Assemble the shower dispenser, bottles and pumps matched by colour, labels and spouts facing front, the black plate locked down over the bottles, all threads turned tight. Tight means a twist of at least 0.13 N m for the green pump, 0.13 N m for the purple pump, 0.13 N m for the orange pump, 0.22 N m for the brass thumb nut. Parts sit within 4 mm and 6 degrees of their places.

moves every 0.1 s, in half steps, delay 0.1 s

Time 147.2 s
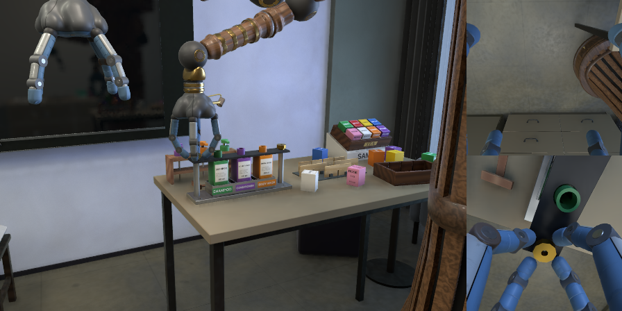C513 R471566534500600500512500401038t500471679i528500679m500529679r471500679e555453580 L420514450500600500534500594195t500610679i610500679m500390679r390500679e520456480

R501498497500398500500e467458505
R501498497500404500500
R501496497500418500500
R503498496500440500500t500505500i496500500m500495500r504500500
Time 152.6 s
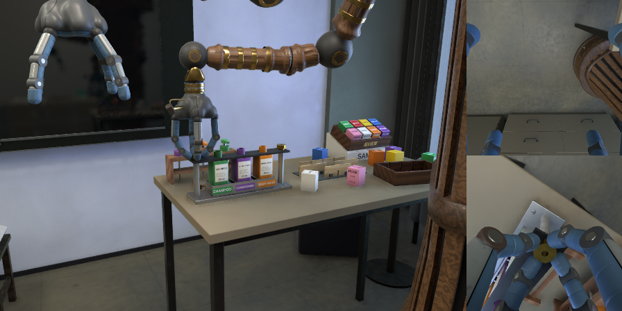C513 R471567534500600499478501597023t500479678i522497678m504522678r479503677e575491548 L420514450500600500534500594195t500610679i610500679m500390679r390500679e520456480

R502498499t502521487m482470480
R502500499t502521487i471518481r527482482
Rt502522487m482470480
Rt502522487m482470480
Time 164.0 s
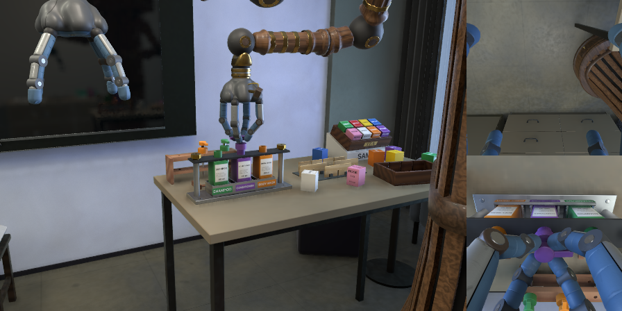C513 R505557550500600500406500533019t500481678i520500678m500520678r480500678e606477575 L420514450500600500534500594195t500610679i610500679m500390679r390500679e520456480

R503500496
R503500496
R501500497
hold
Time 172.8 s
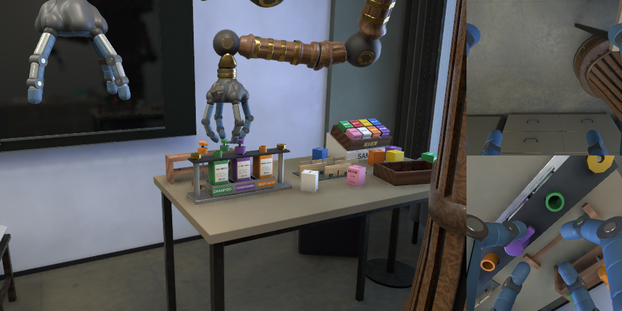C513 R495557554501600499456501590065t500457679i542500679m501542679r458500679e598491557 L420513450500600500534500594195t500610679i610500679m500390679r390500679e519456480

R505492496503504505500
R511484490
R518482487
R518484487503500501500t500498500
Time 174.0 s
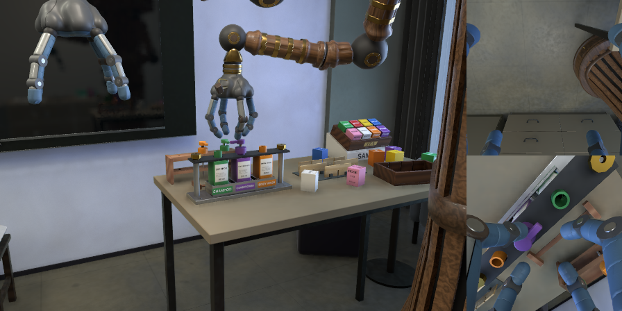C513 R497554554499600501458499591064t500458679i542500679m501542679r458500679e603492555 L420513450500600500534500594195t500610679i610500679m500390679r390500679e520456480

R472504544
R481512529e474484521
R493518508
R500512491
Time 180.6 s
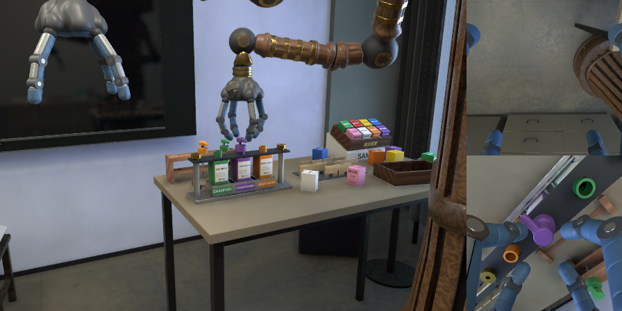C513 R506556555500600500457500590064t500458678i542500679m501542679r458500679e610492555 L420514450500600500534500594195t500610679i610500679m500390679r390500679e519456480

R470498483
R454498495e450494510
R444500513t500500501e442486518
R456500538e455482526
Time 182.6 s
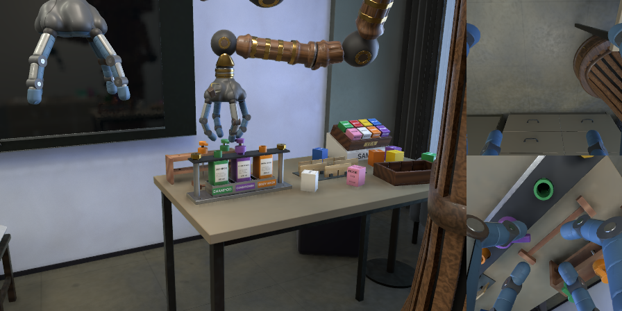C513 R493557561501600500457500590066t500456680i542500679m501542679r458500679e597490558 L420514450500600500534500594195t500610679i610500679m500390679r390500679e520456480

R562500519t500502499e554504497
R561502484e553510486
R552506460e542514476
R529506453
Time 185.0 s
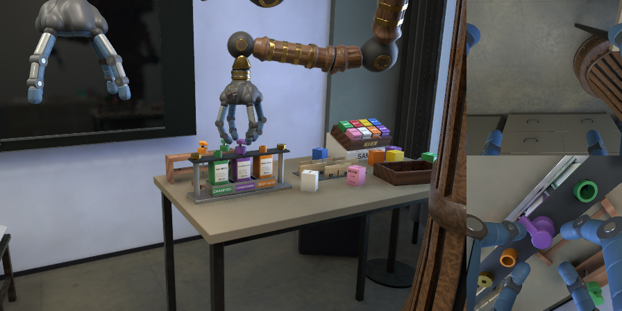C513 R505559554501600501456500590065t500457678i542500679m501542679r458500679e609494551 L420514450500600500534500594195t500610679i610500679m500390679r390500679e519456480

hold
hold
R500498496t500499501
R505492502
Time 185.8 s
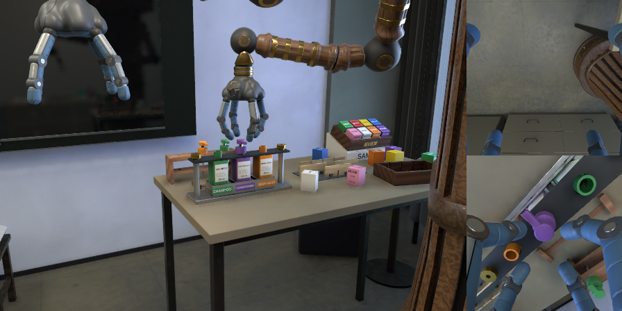C513 R507555556499600500457500590066t500456680i542500679m501542679r458500679e611494551 L420514450500600500534500594195t500610679i610500679m500390679r390500679e519456480

hold
R502498499
hold
R501496497500498500500
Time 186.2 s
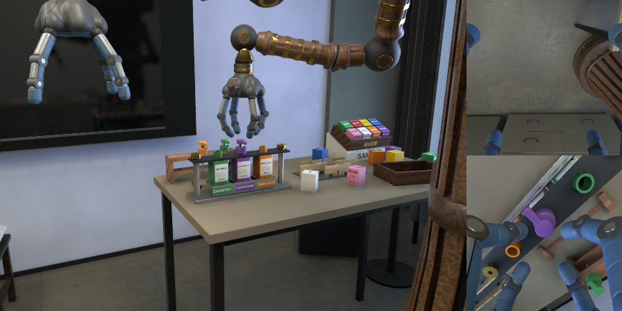C513 R507554556500600500457500591064t500458679i542500679m501542679r458500679e611494552 L420514450500600500534500594195t500610679i610500679m500390679r390500679e519456480

R499484498500486500500
R496470502500470500500
R486460513500448500500
R475458527500428500500t500503500i498500500m499498500r502500500e467442586
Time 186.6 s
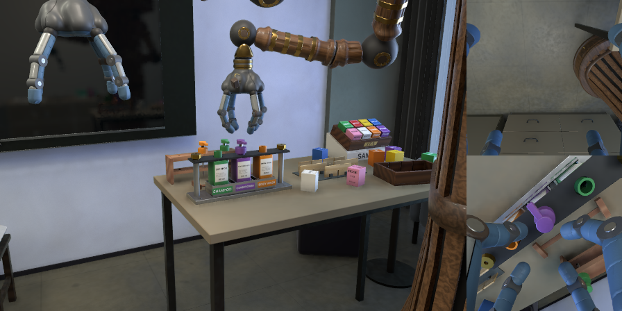C513 R506548557500600500438500578064t500458679i542500679m501542679r458500679e609490559 L420513450500600500534500594195t500610679i610500679m500390679r390500679e520456480

R459470544500420500500t500508500i492500500m499492500r508500500e454430595
R445486557500418500500t500512500i488500500m500489500r512500500e443426586
R439494562500418500500t500505500i496500500m500496500r504500500e437426574
R438496565501418502500t500505498i493500497m500493497r507500497e437428563
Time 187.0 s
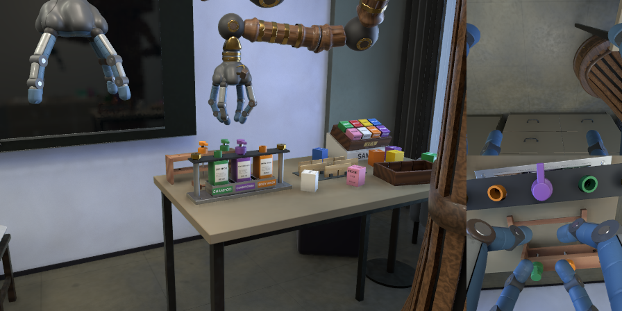C513 R495544570501600500404501528046t500468679i533500679m500534679r467500679e598474578 L420513451500600500534500594195t500610679i610500679m500390679r390500679e520456480

R439496564499418503500t500502500i498500500m500498500r502500500e436432552
R440496566499418503500t500503501i496500501m500497501r504500501e434434542
R440498566501418502500e429438533
R443504562501418502500t500503499i496500499m500496499r504500499e429444522
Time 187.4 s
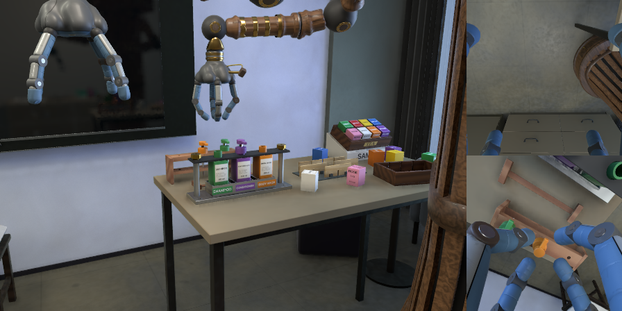C513 R482544582500600500404500473041t500470679i530500679m500531679r470500679e588463586 L420513450500600500534500594195t500610679i610500679m500390679r390500679e520456480

R454520548501418502500t500500499i499500500m500498500r501500500
R468538535501418502500
R484560518501420502500t500499501
R498574505503428501500
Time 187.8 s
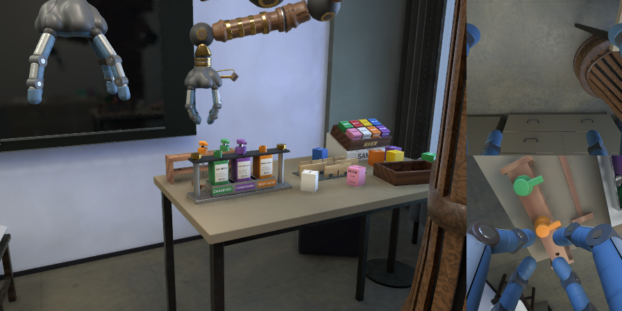C513 R473550593500600499438500422039t500471678i529500679m500529679r471500679e575453589 L420514450500600500534500594195t500610679i610500679m500390679r390500679e520456480

R505564497503450501500
R505542496501474502500e483508488
R505520497
hold
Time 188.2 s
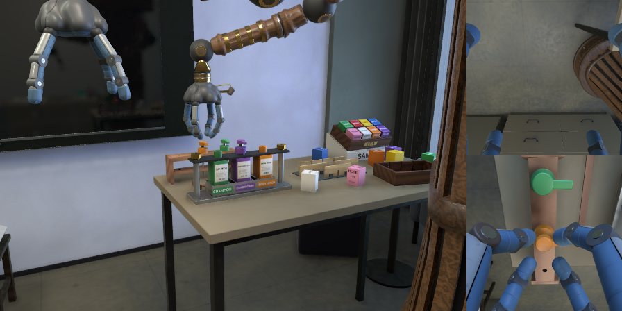C513 R473562593500600500466500406038t500471679i529500679m500529679r471500679e571455586 L420513450500600500534500594195t500610679i610500679m500390679r390500679e520456480

hold
hold
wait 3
R502498499
hold
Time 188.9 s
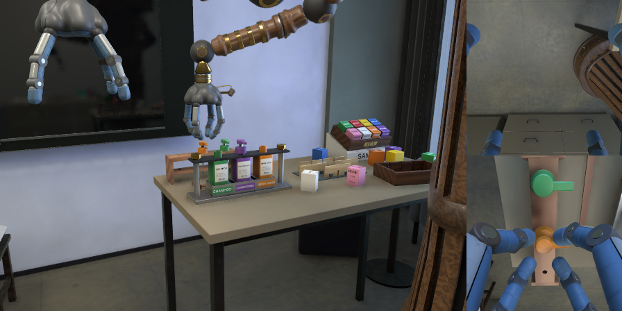C513 R473563593500600500466500406038t500471679i529500679m500529679r471500679e571455586 L420514450500600500534500594195t500610679i610500679m500390679r390500679e520456480

hold
hold
R497504493500490500500
R491510491500484500500
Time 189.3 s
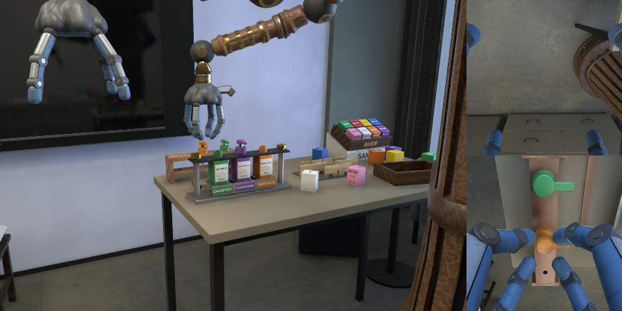C513 R472563593500600500468500405038t500471679i529500679m500529679r471500679e570455586 L420513450500600500534500594195t500610679i610500679m500390679r390500679e520456480

R492516493502488499500
R497520495502494499500
R500522496
R501518497
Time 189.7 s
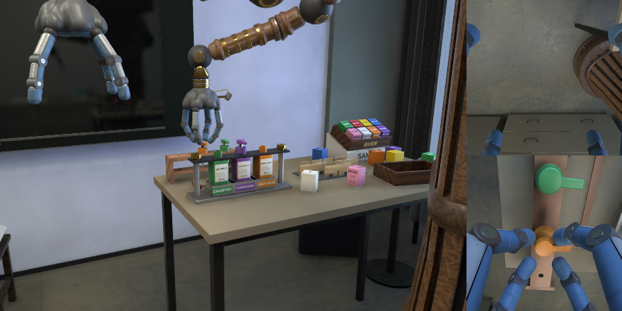C513 R471567592501600500474500403038t500471679i529500679m500529679r471500679e568456584 L420514450500600500534500594195t500610679i610500679m500390679r390500679e520456480

R501508497
hold
R503498496
hold
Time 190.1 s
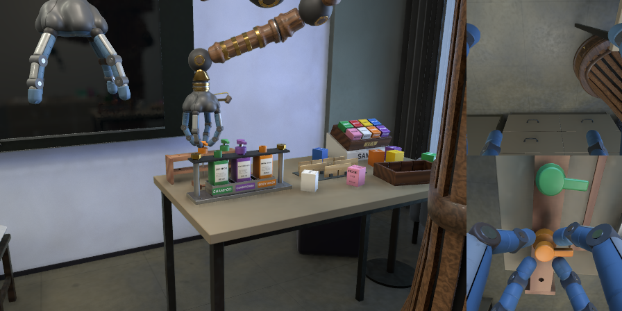C513 R471569593500600500474500403038t500471679i529500679m500529679r471500679e567458583 L420513450500600500534500594195t500610679i610500679m500390679r390500679e520456480

Rt500503500i497500500m500497500r503500500
Rt500506500i494500500m500495500r506500500
Rm500495500
Rt500506500i494500500m500495500r506500500
Rt500506500i494500500m500495500r506500500
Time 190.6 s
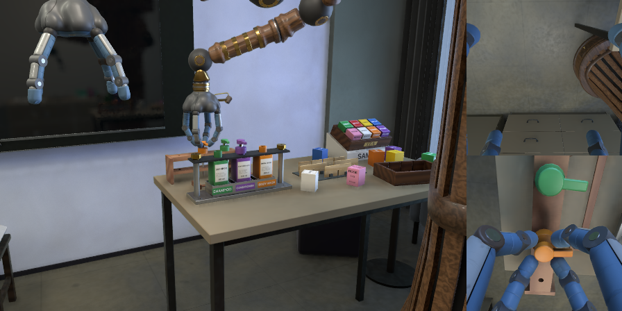C513 R471570592500600500474500403030t500476679i525500679m500525679r475500679e567458583 L420514450500600500534500594195t500610679i610500679m500390679r390500679e520456480

Rt500506500i494500500m500495500r506500500
Rt500501499i496500499m500497499r502500499
Rt500506496i491500495m500491495r509500495
R501498497t500512493i483500490m500483490r518500490
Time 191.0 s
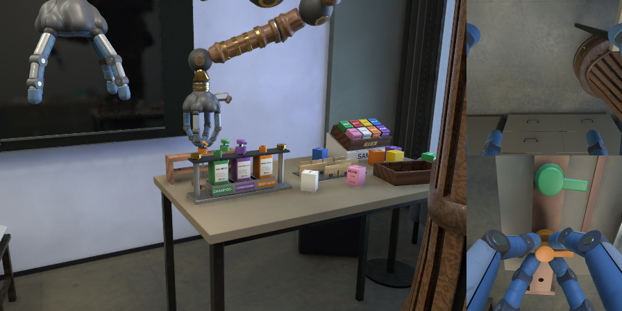C513 R471569592500600500474500403023t500480680i521500680m500522680r479500680e567458583 L420513450500600500534500594195t500610679i610500679m500390679r390500679e520456480

Rt500516491i477500486m500478487r523500486
R501494497
R501482497
R501468497
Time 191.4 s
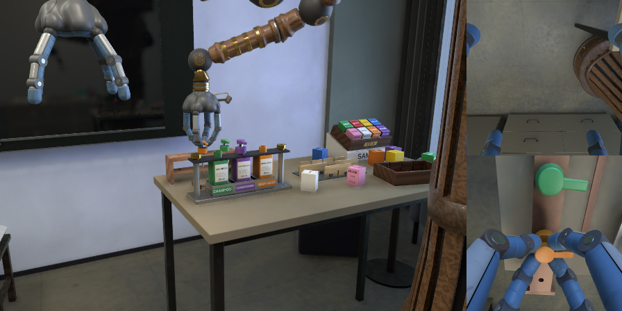C513 R471569592500600500474500403020t500481678i519500679m500521678r480500679e568457584 L420514450500600500534500594195t500610679i610500679m500390679r390500679e520456480

R501448497
R503430496e507470523
R501412497500502500500e509460529
R501402497e506458528
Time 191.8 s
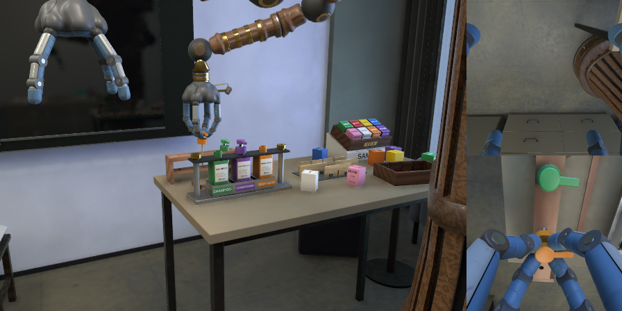C513 R471557592500600501474501404020t500481678i519500679m500521678r480500679e571451589 L420514450500600500534500594195t500610679i610500679m500390679r390500679e520456480

R503396496497504499500e507458525
R506396493e508460523
R523408483500504500500e522466523
R544424466500504500500
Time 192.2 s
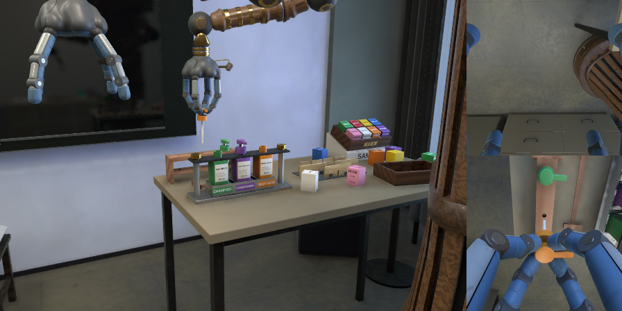C513 R472537592500600500472500404020t500481678i519500679m500521678r480500679e575444594 L420513450500600500534500594195t500610679i610500679m500390679r390500679e520456480

R567452455499504498500
R583478446
R587494441499502498500e567514506
R587500441499504498500e565514502
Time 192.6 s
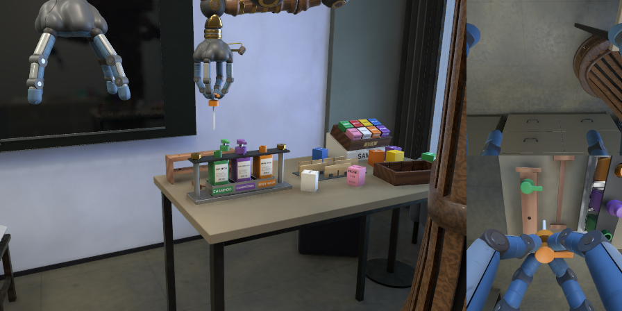C513 R485526584500600501469501405020t500481678i519500679m500521678r480500679e588443598 L420514450500600500534500594195t500610679i610500679m500390679r390500679e520456480

R587502441e566514500
R586500439497504499500e565514496
R586500439
R587502441499502498500
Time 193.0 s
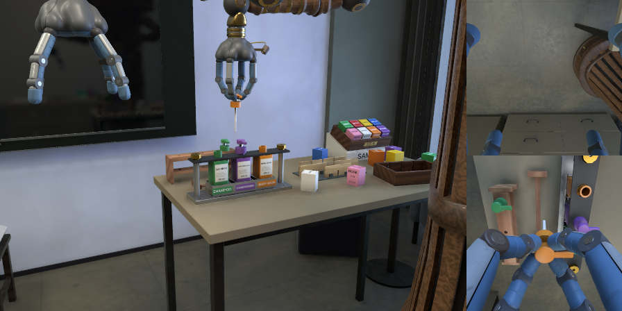C513 R504526571499600501467501406020t500481678i519500679m500521678r480500679e604445598 L420514450500600500534500594195t500610679i610500679m500390679r390500679e519456480

R582510444499502498500
R570520452499504498500
R545528468
R517530485
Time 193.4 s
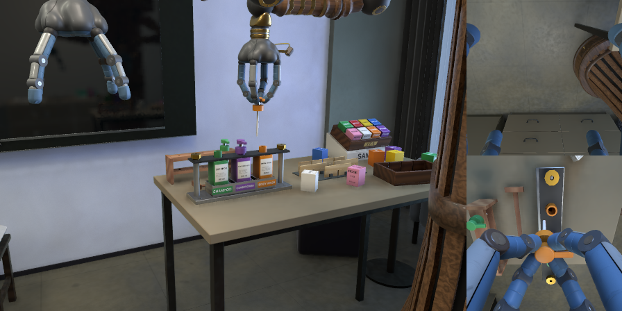C513 R521529560499600501464501407020t500481678i519500679m500521678r480500679e619449595 L420513450500600500534500594195t500610679i610500679m500390679r390500679e519456480

R504518494
hold
hold
hold
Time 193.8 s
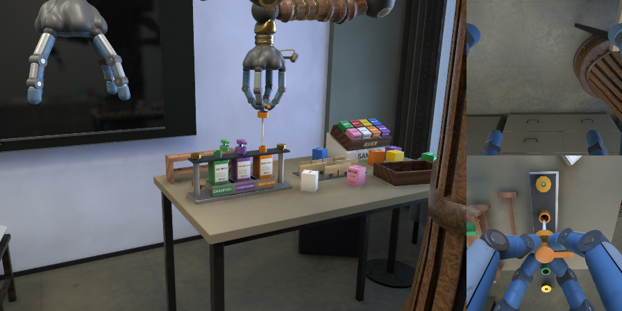C513 R523533559500600501464500407020t500481678i519500679m500521678r480500679e620451594 L420514450500600500534500594195t500610679i610500679m500390679r390500679e519456480

R504508498
R504520500497498499500
R504532498
R501540497
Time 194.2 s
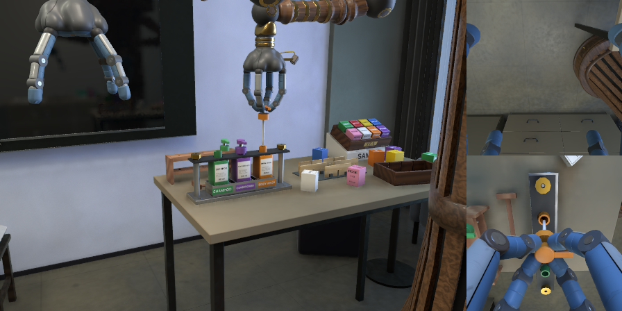C513 R524536559500600499465499406020t500481678i519500679m500521678r480500679e621452593 L420513450500600500534500594195t500610679i610500679m500390679r390500679e519456480

R501552497
R498560496
R500558496
R501550497
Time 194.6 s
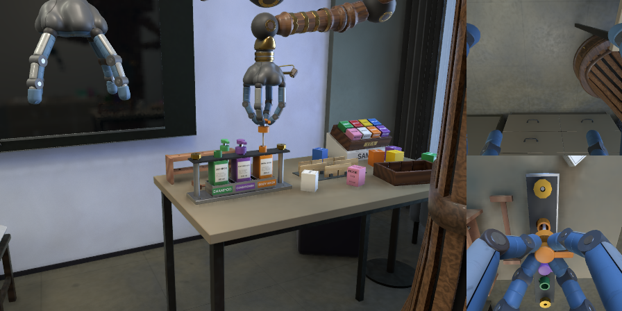C513 R523547559501600499465499406020t500481678i519500679m500521678r480500679e620456591 L420514450500600500534500594195t500610679i610500679m500390679r390500679e519456480

R501536497
R501522497
R501508497
hold
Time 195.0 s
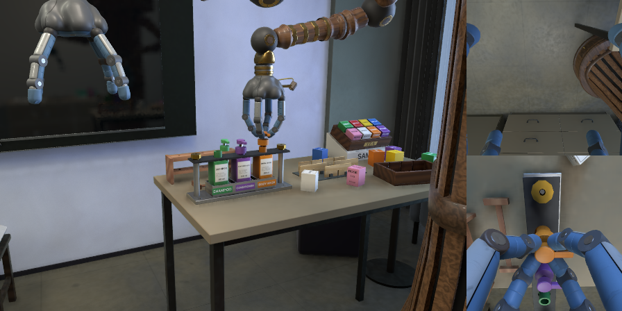C513 R523556559501600499465499406020t500481678i519500679m500521678r480500679e619459589 L420513450500600500534500594195t500610679i610500679m500390679r390500679e519456480

R501498497
hold
hold
R501502497503500501500
R501508497t500514492i478500486r521499487
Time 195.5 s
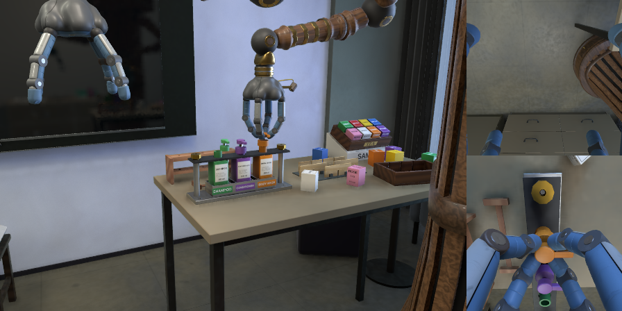C513 R523556559500600499465500406020t500481678i519500679m500521678r480500679e619459589 L420514450500600500534500594195t500610679i610500679m500390679r390500679e519456480

R500508496
R501504497
R501502497
hold
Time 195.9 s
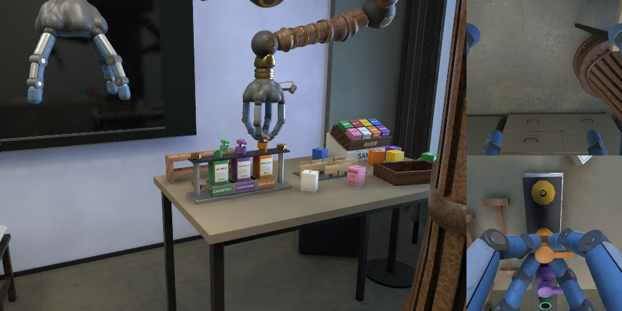C513 R523558559500600500465500406019t500481678i519500678m500520678r480500678e619460589 L420514450500600500534500594195t500610679i610500679m500390679r390500679e519456480

hold
R501500497
hold
hold
hold
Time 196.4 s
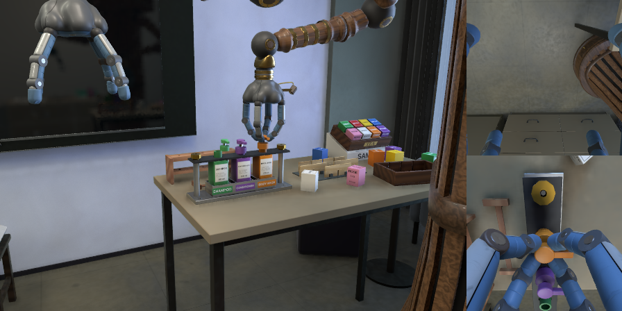C513 R523558559500600500465500406019t500481678i519500678m500520678r480500678e619460589 L420513450500600500534500594195t500610679i610500679m500390679r390500679e519456480

R501500497
hold
hold
hold
hold
R501502497
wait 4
R500502496
R500502496500508500500
R501502497500518500500
R501502497500540500500
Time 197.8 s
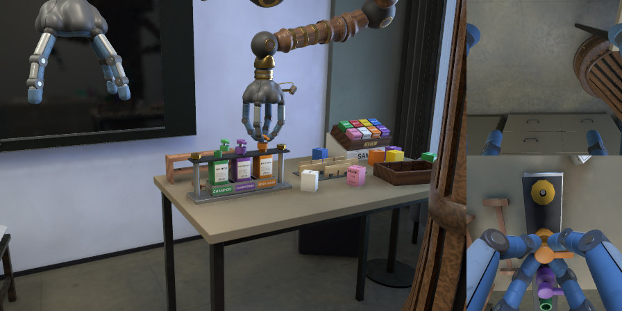C513 R523558559500600500463500407019t500481678i519500678m500520678r480500678e619461588 L420514450500600500534500594195t500610679i610500679m500390679r390500679e519456480

R501502497500558500500
R501502497500560500500
R501502497500556500500t500510494i483500491m500484491r516499491
R501502497501558502500t500504498i494500497m500494497r506500497
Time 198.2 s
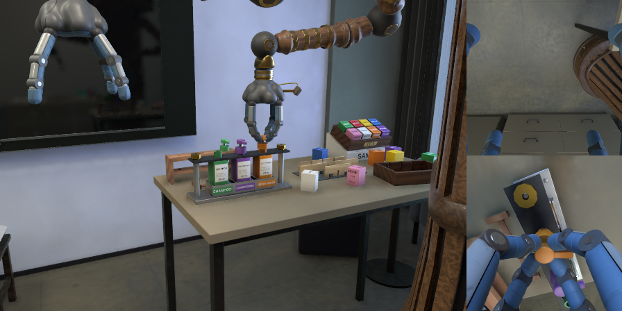C513 R523558559500600500429500430019t500481678i519500678m500520678r480500678e623470580 L420513450500600500534500594195t500610679i610500679m500390679r390500679e519456480

R501502497503558501500t500499500i501500500m500501500r499500500
R501502497502538499500t500499500i501500500m500501500r499500500
R497500499t500498500i501500500m500501500r498500500
R483490506t500498500i502500500m500502500r498500500
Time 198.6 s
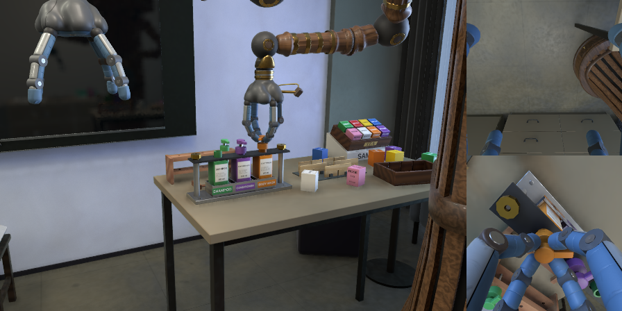C513 R523558559500600500410500456023t500480679i521500679m500522678r478500679e625475574 L420513450500600500534500594195t500610679i610500679m500390679r390500679e519456480

R466480512t500494500i506500500m500506500r495500500
R450482517t500488499i511501499m500512500r489500500
R443490525t500483498i513503496m500516500r485500500
R459496544t500481498i513503495m500515500r485500500
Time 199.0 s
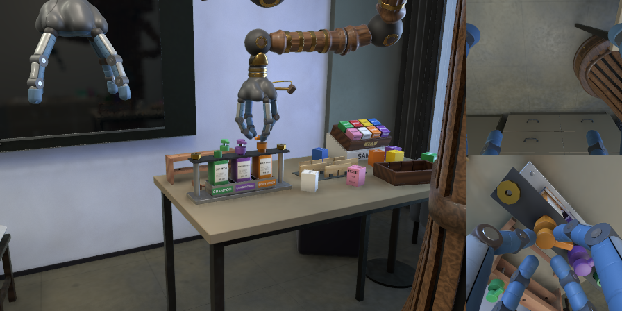C513 R517556561500600500410500457037t500471679i534498681m500527678r474500679e619475576 L421513450500600500534500594195t500610679i610500679m500390679r390500679e519456480

R485498558t500491500i513502497m500509500
R518498558t500499501i509501499m500504501
R545498545t500503501
R562498515i501499501
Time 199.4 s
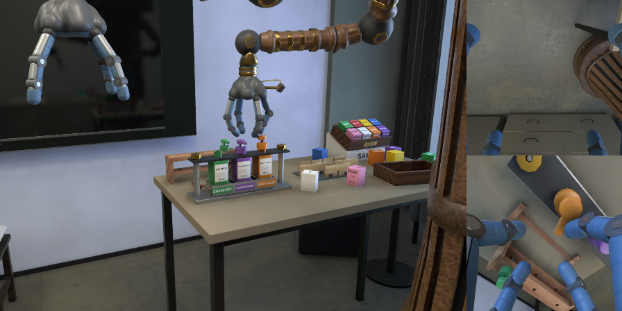C513 R512556573501600500410501457065t500456678i548502676m500541678r459500679e616473578 L420514450500600500534500594195t500610679i610500679m500390679r390500679e520456480

R564500485i498498501
R547500460i497498502
R526500442i496498502
R495500434i497499502
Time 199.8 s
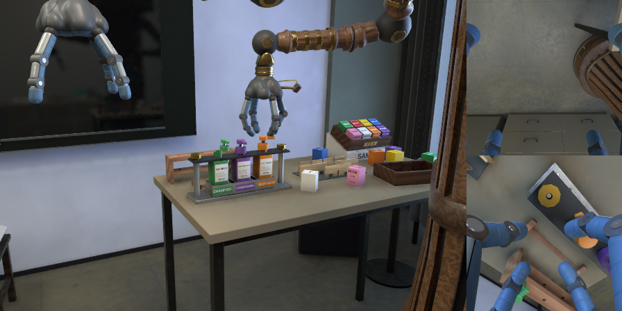C513 R525556572499600501410500457064t500458679i546500677m500542679r459500679e629472576 L421513450500600500534500594195t500610679i610500679m500390679r390500679e519456480

R468500442i497500501
R449500467i498500501
R438500494i498501500
R445500524
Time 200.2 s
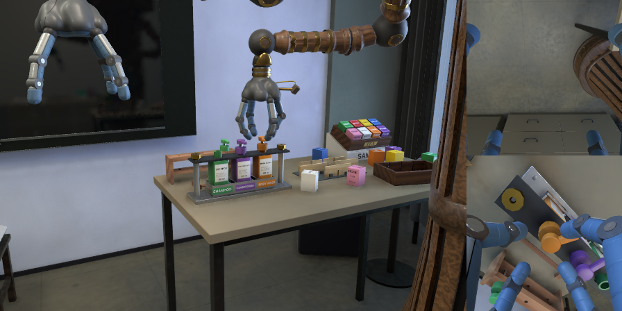C513 R519557561500600501410500457064t500458679i542499679m500542679r459500679e622476574 L420514450500600500534500594195t500610679i610500679m500390679r390500679e519456480

R464498546
R494498558
R523498558
R546498540
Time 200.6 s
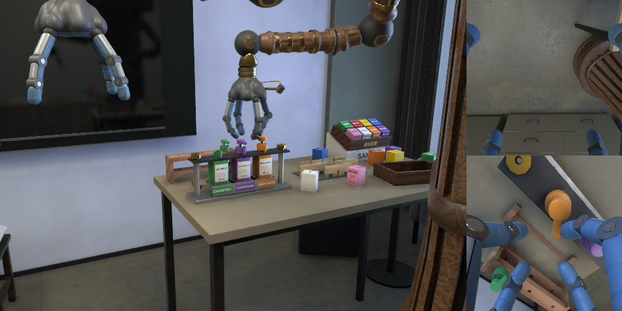C513 R512557571501600500410501457064t500458679i542500679m500542679r459500679e617474577 L420514450500600500534500594195t500610679i610500679m500390679r390500679e520456480

R560500516
R560502483
R549506459
R528506451i501499500
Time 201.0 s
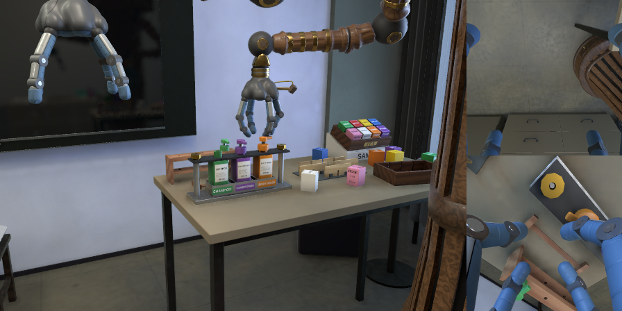C513 R523557574500600500410500457064t500458679i540501679m500542679r459500679e626473576 L421513450500600500534500594195t500610679i610500679m500390679r390500679e519456480

R507504459i502499500
R496500469
R494500478
hold
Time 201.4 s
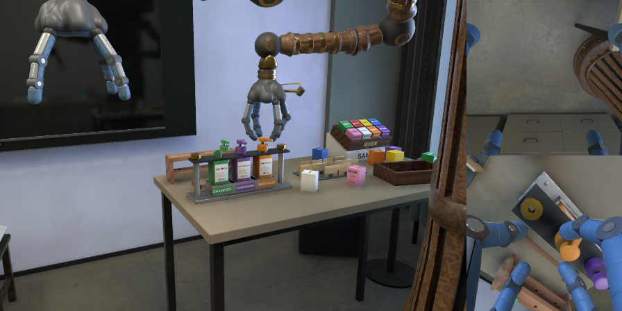C513 R526558566500600501410500457064t500458679i541499678m500542679r459500679e629475573 L420514450500600500534500594195t500610679i610500679m500390679r390500679e519456480

R501498493i503501501
Ri503502501
hold
Ri503503501
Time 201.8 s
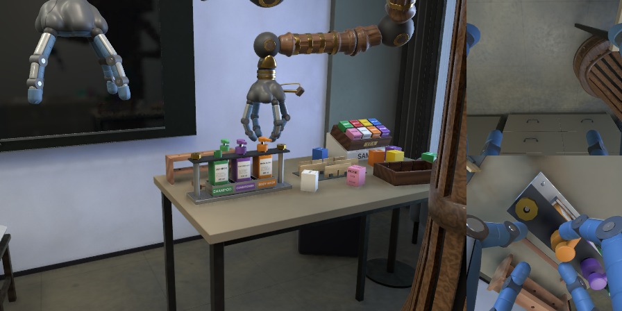C513 R525558565500600500410500457064t500458679i540498678m500542679r459500679e629475573 L420513450500600500534500594195t500610679i610500679m500390679r390500679e519456480

R497498493i504503501
R495498489
R494500487i504503501
R493498486
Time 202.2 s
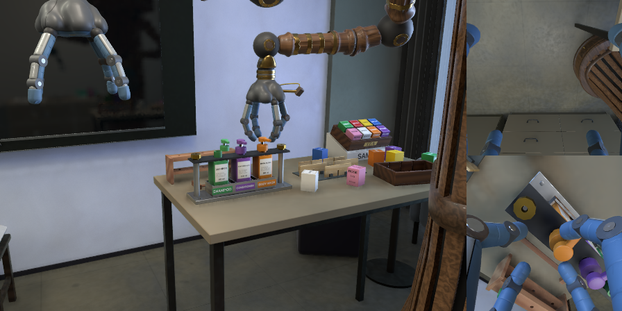C513 R525558564500600500410500457064t500458679i541499679m500542679r459500679e628476573 L420514450500600500534500594195t500610679i610500679m500390679r390500679e519456480

R491498486
R490498489
R490498489
R490498487i504506502
